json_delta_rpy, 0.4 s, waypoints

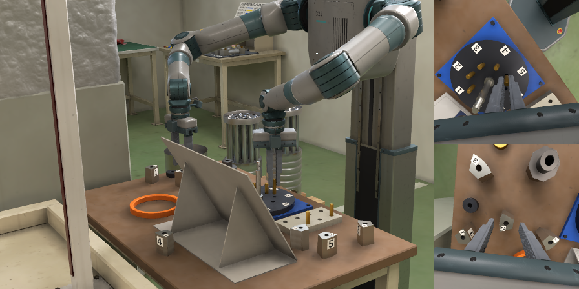R 559 -263 80, 0 0 -100, -9 100 0, 60. L 418 63 75, 0 0 -100, -85 52 0, 11. Base. Camera 1532 1497 725, -51 -81 -28, -84 54 -3

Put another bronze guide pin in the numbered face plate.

{"right": {"position": {"x": 0.1, "y": -0.2, "z": -0.2}}, "left": {"position": {"x": 0.5, "y": -0.3, "z": -14.0}, "grip": 0.06}}
